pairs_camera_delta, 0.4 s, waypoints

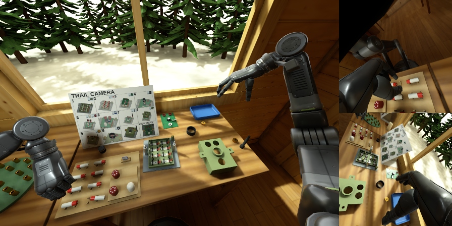R 281 -72 512, -1 76 65, -96 -20 22, 96, tips 15 -12 123, 21 106 124, 4 106 125, -13 107 122, -28 104 102. L -364 258 398, -1 76 65, -51 -56 65, 9, tips 15 -30 125, 15 -64 125, 6 -44 75, -10 -40 66, -22 -39 60. Base. Camera 563, 1 -76 -65

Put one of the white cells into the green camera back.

R: position x=+0 y=+0 z=+0 thumb thumb_x=+0 thumb_y=+0 thumb_z=+0 ring ring_x=+0 ring_y=+0 ring_z=+0 little little_x=+0 little_y=+0 little_z=+0 | L: position x=-12 y=+64 z=+21 rotation rx=-0.3 ry=+13.3 rz=+11.3 grip=+1 thumb thumb_x=+0 thumb_y=+0 thumb_z=+0 index index_x=+0 index_y=-1 index_z=+0 middle middle_x=+0 middle_y=+0 middle_z=+0 ring ring_x=+0 ring_y=+0 ring_z=+0 little little_x=+1 little_y=+0 little_z=+1 | base forward=+0 left=+0 turn_left=+0.0
